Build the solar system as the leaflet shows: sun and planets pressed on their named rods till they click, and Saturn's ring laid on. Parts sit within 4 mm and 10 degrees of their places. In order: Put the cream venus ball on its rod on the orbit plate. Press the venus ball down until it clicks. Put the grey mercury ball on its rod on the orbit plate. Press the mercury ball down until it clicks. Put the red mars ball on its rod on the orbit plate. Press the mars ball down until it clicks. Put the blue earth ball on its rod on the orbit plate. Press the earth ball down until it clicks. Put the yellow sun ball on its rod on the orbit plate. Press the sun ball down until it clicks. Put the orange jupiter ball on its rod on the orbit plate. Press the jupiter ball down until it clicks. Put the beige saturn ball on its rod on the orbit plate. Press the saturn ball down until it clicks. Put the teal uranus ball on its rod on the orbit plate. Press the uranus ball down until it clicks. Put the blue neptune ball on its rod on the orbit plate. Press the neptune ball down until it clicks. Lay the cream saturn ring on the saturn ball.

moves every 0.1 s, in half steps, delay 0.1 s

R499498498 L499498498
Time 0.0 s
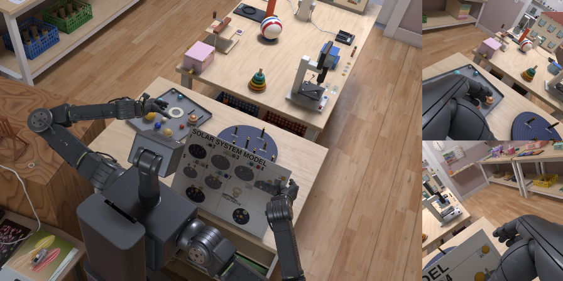C548 R586792462469549581595517526081t513490603i518589604m503590605r489590602l476588586e585807356 L484792542589545505518475405081t513510603i518411604m503411605r489410602l476412586e377786508

R486496497497498502500
R469492496491494508500
R443486496484488515500
R421480496476482522500
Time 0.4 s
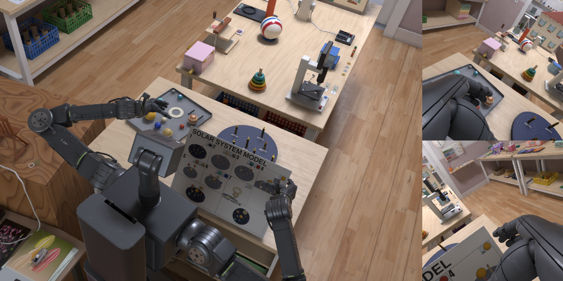C548 R582791461465551579594522527081t513490603i518589604m503590605r489590602l476588586e586804357 L484791542589545505518475405081t513510603i518411604m503411605r489410602l476412586e377786508

R405476496472480527500
R395476496469478529500
R391476496467476530500
R390474494466476531500
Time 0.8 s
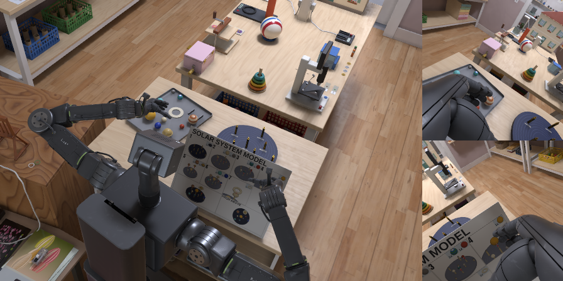C548 R566788461449556565586540532081t513490603i518589604m503590605r489590602l476588586e588787359 L484791542589545505518475405081t513510603i518411604m503411605r489410602l476412586e377786508

R390474494467474533500
R390474494467474533500
R390476494468474532500
R391476496467476530500e487410544
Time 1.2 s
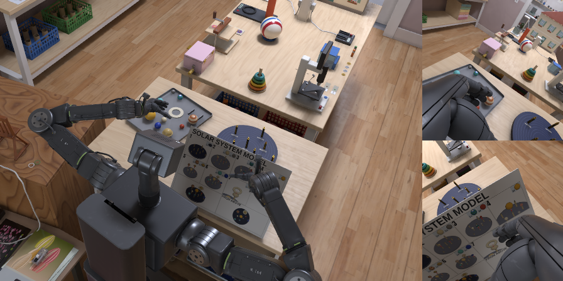C548 R547784460432556547572561533081t513490603i518589604m503590605r489590602l476588586e586769364 L484791542589545505518475405081t513510603i518411604m503411605r489410602l476412586e377786508

R398478496469478529500e487422546
R408480497472480527500e487434546
R424484496477482524500
R440486495483486518500
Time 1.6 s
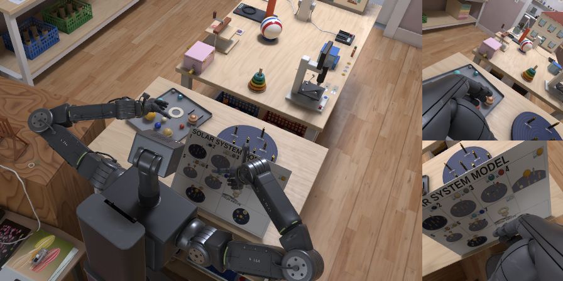C548 R532781459419551530559575529081t513490603i518589604m503590605r489590602l476588586e584757371 L484792542589545505518475405081t513510603i518411604m503411605r489410602l476412586e377787509

R462490496490490514500
R479494497
hold
hold
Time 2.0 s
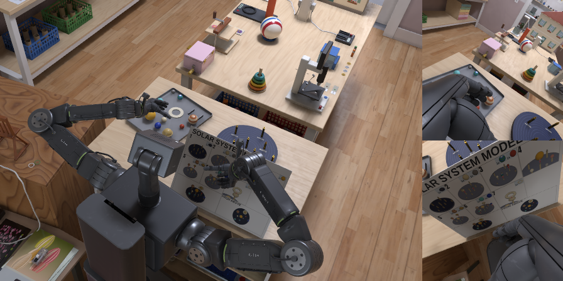C548 R527779459416548525553580528081t513490603i518589604m503590605r489590602l476588586e583755374 L484791542589545505518475405081t513510603i518411604m503411605r489410602l476412586e377787509

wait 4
R500498496
hold
hold
hold
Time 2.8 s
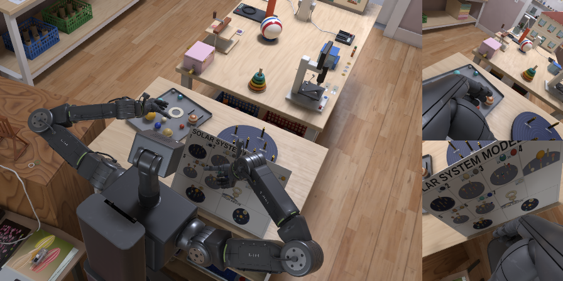C548 R527779459415547524553580528081t513490603i518589604m503590605r489590602l476588586e583755374 L484791542589545505518475405081t513510603i518411604m503411605r489410602l476412586e377787508

hold
R499500498 Lm500501500
Li498500500m500516499r500509501l500502501
Li496500500m500537488r500536496l502520506
Li496500500m501547468r502553473l505545497
Li497500500m502535463r502543457l506551473
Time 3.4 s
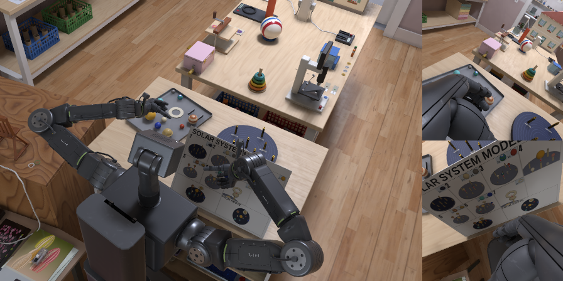C548 R527779459415547524553580528081t513490603i518589604m503590605r489590602l476588586e583755374 L484791542589545505518475405068t513510603i514411604m504449592r489448596l478435591e377787509

Lm501515474r502519463l503531461
Ll501510471
Lm500501495l500500487
Lm500500496r500500496l501500495
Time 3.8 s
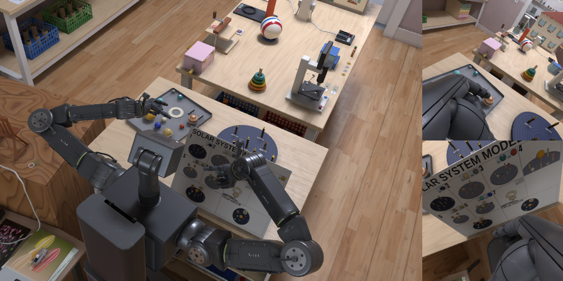C548 R527779459415547524553580528081t513490603i518589604m503590605r489590602l476588586e583755374 L484791542589545505518475405061t513511603i513411604m505464566r491467559l482468553e377787508

L503510508502502503500t500494501i500505501
L506524525503506508500t500489501i500511501
L511548547504512514500t500488501i500512501
L518568569504518521500t500488500i500513500
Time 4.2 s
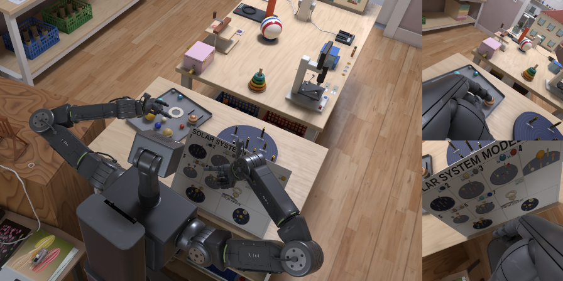C548 R527779459415547524553580528081t513490603i518589604m503590605r489590602l476588586e583755374 L484795545588548503516477404045t513501605i513422605m505464563r491467556l482468550e378789511

L520586587507520526500t500488500i500513500
L518596600508522531500t500498500i500502500
L514600605510524534500t501487499i501512499m500500499r500499498l500500499
L508602606509526537500t500498500i500503500m501500500r500500499l500499500
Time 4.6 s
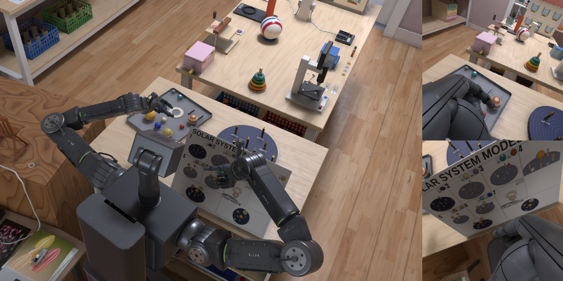C548 R527779459415547524553580528081t513490603i518589604m503590605r489590602l476588586e583755374 L487809560579561495507482402031t513491605i513432605m505463562r491466556l482467550e386803518

L502598600511532536500t500497500i500503500
L496588595514540534500t500494499i500507499
L487576584519548530500t501481496i502519495m500500498r500500498l500500498
L482564576522554527500t500496500i500502500m499500500r500499500l500501500
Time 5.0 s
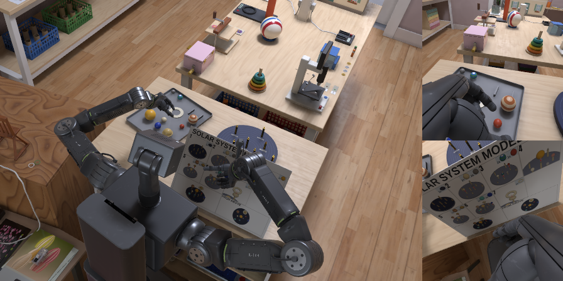C548 R527779459415547525553580528081t513490603i518589604m503590605r489590602l476588586e583755373 L487825576564575484489488401014t513480603i514445604m506463562r492467555l482467550e394812522

L475556566522558524500t499506501i499491502r500500501
L472548560524560523500m500500501
L471544554523560521500
L472540549523560521500
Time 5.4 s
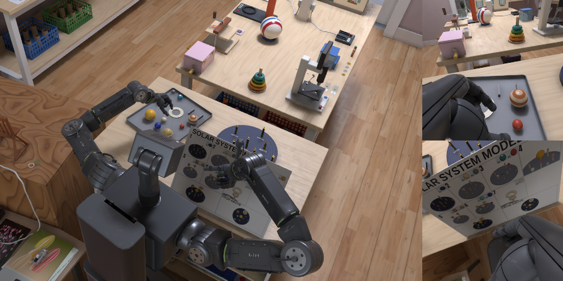C548 R527779459415547524553580528081t513490603i518589604m503590605r489590602l476588586e583755373 L482834586547585475459496409023t512485604i513436606m505464562r492467556l482468550e399816525

L471540544523556521500
L472542542520550520500
L473550539514538515500
L474558538
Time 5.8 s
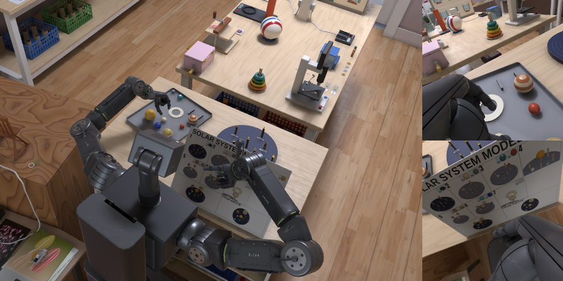C548 R527779459415547524553580528081t513490603i518589604m503590605r489590602l476588586e583755373 L477841593530592474434500425024t512486604i513436606m505464562r492467556l482468550e407818528

L481560529505510504500
L487554517
L496538505
hold
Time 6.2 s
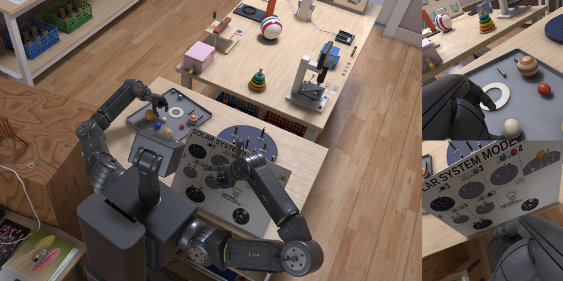C548 R527779459415547524553580528081t513490603i518589604m503590605r489590602l476588586e583755373 L475851597527593474431500428024t512486604i513436606m505464562r492467556l482468550e410820529

L499506498
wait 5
L500496496
hold
hold
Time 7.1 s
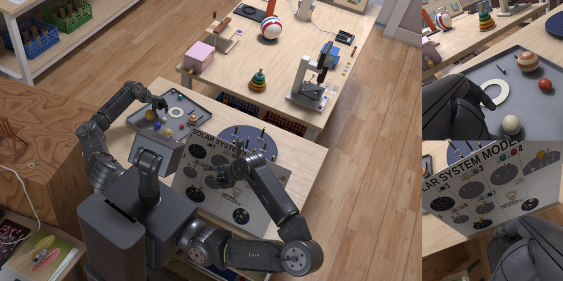C548 R527779459415547524553580528081t513490603i518589604m503590605r489590602l476588586e583755373 L475852597527593474431500428024t512486604i513436606m505464562r492467556l482468550e409821529

hold
L501500497
L506510491
L510520486
L512526485
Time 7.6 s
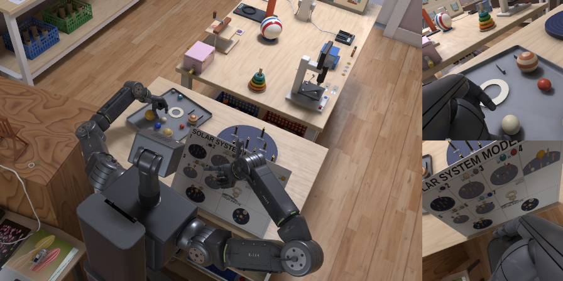C548 R527779459415547524553580528081t513490603i518589604m503590605r489590602l476588586e583755373 L475852597527593474431500427024t512486604i513436606m505464562r492467556l482468550e409821528

L510526486
L508520490
L505514492
hold
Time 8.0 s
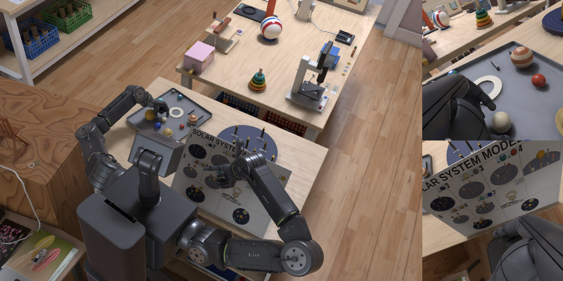C548 R527779459415547524553580528081t513490603i518589604m503590605r489590602l476588586e583755373 L477857595527593474431500427024t512486604i513436606m505464562r492467556l482468550e409823527

hold
hold
Lt501497500i500504500
Lt501494500i500506500
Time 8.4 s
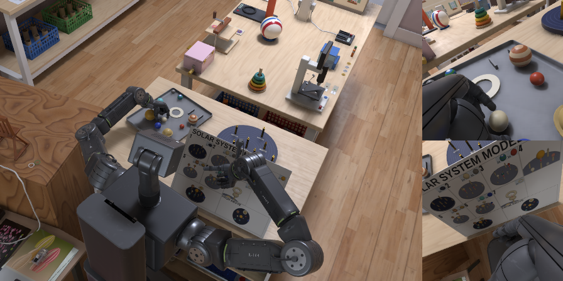C548 R527779459415547524553580528081t513490603i518589604m503590605r489590602l476588586e583755373 L477857595527593474431500427023t512486604i513436606m505464562r492467556l482468550e409823527

Lt500495500i500506500
Lt500495500i500506500
Lt500496500i500506500
Lt500496500i500506500
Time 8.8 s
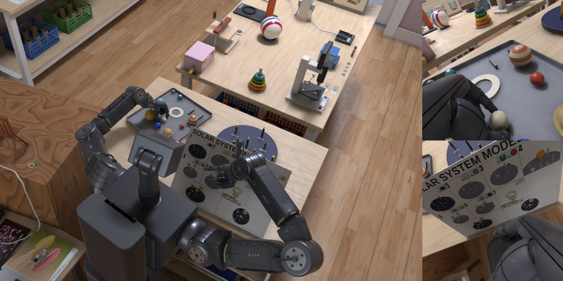C548 R527779459415547524553580528081t513490603i518589604m503590605r489590602l476588586e583755373 L477857595527593474431500427014t513480605i513444606m505464562r492467556l482468550e409823527

Lt500499500i500503499
Lt500495499i501507498m500500499r500500499
Lt501490498i502510497m500500497r500500497l501500498
Lt501489497i501510497
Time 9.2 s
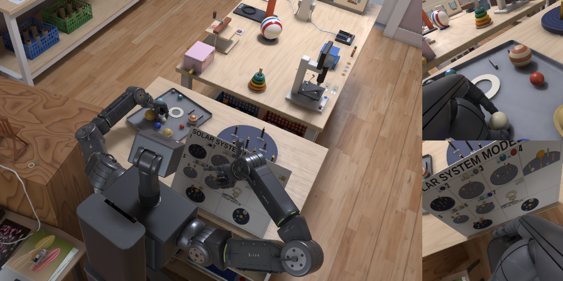C548 R527779459415547524553580528081t513490603i518589604m503590605r489590602l476588586e583755373 L477857595527593474431500427012t513479605i513446605m505463560r492467554l482468549e409823527

Lt501489497i501510497m500500497
Lm500500497r500500498l501500498
Lr500500498
Lm500500497r500500498l500500498
hold
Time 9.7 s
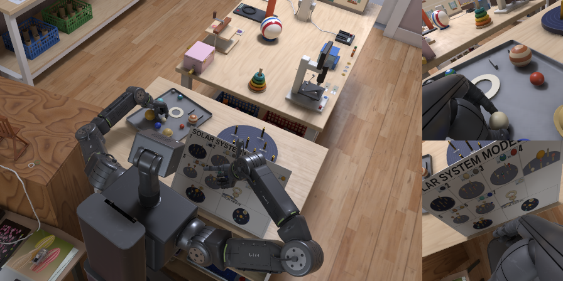C548 R527779459415547524553580528081t513490603i518589604m503590605r489590602l476588586e583755373 L477857595527593474431500427012t513479604i513446605m506463556r492467551l483468546e409823527

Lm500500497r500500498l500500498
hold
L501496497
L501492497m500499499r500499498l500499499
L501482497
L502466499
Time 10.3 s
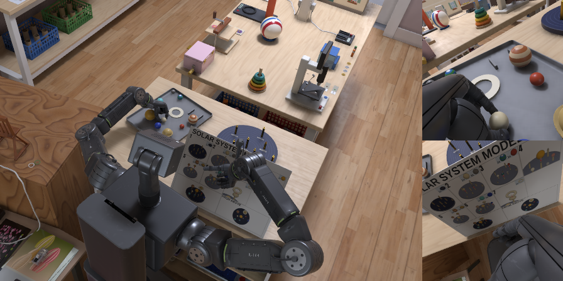C548 R527779459415547524553580528081t513490603i518589604m503590605r489590602l476588586e583755373 L477857595527593474431500428012t513479604i513446605m506463553r492466549l482467544e409823527

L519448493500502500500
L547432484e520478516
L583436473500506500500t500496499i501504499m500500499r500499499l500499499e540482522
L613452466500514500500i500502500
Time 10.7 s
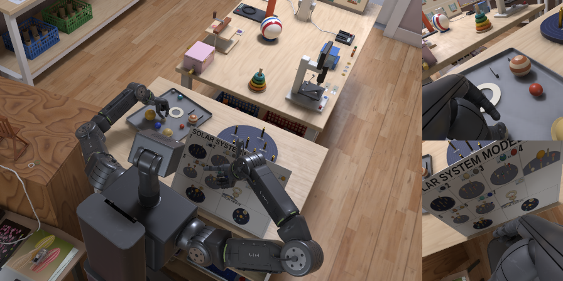C548 R527779459415547524553580528081t513490603i518589604m503590605r489590602l476588586e583755373 L481849593527593474431500428000t514470602i514455603m506462553r492466548l482467544e411820529

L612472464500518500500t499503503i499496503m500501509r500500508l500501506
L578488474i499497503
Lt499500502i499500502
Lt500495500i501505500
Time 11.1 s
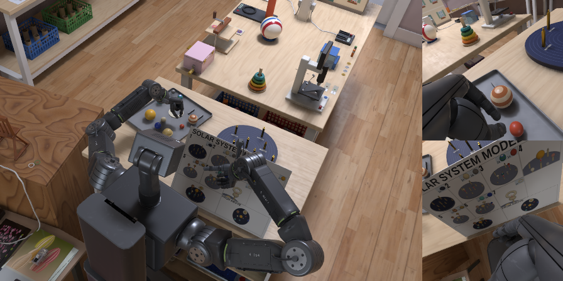C548 R527779459415547524553580528081t513490603i518589604m503590605r489590602l476588586e583755373 L497844589524593472425499434002t513472605i513452606m506464561r492466555l482467549e420820532

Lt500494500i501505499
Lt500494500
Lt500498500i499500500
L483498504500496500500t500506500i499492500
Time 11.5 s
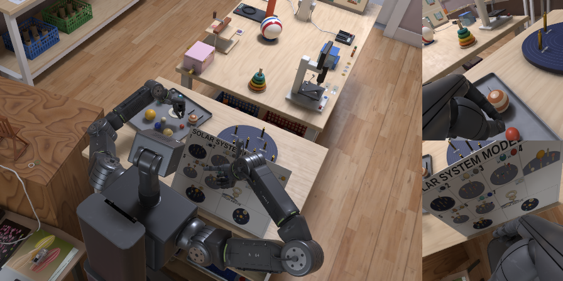C548 R527779459415547524553580528081t513490603i518589604m503590605r489590602l476588586e583755373 L497844588524593472425500434000t513467605i514456605m506463562r492466556l482467550e420820532

L461498513500488500500t500512500i499487500
L428502525500482500500t500517500i499482500
L406508534500480500500t500514500i499485500
L398514537
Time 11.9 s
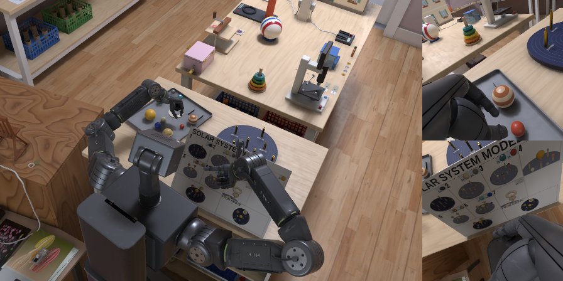C548 R527779459415547524553580528081t513490603i518589604m503590605r489590602l476588586e583755373 L491844591526593473429500429015t513480605i513441606m506463562r492466556l482467550e414820531

L404522535500496500500
L429528526500502500500
L456532516
L477528505
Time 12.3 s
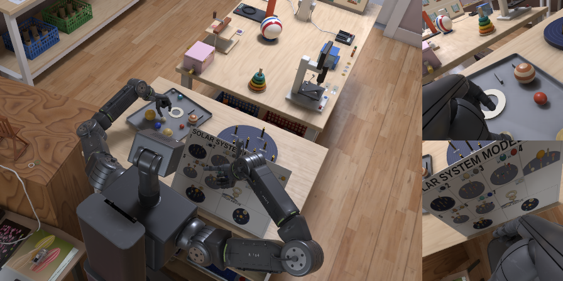C548 R527779459415547524553580528081t513490603i518589604m503590605r489590602l476588586e583755373 L477848597527593474431500427024t513485605i512435606m506463562r492466556l482467550e410820529

hold
hold
L499500498
hold
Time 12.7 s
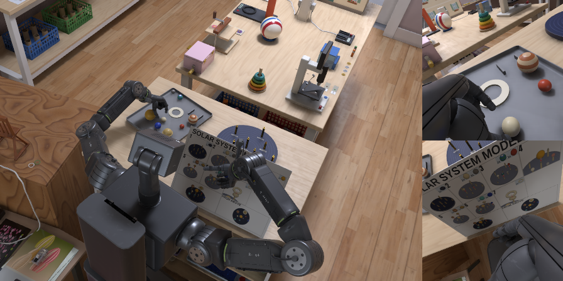C548 R527779459415547524553580528081t513490603i518589604m503590605r489590602l476588586e583755373 L475851597527593474431500427024t513486605i512435606m506463562r492466556l482467550e410820529

hold
L504510491
L508520486
L508528483
L508526486
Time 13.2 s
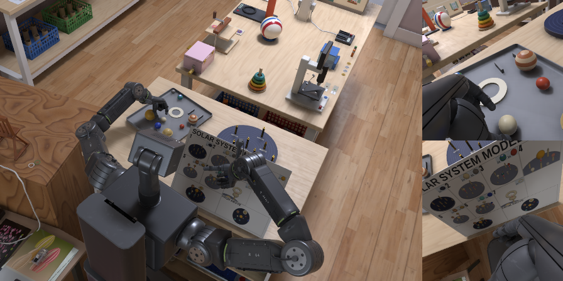C548 R527779459415547524553580528081t513490603i518589604m503590605r489590602l476588586e583755373 L476854596527593474431500428024t513486605i512435606m506463562r492466556l482467550e409822528

L506520491
L503514493
L502506496
hold
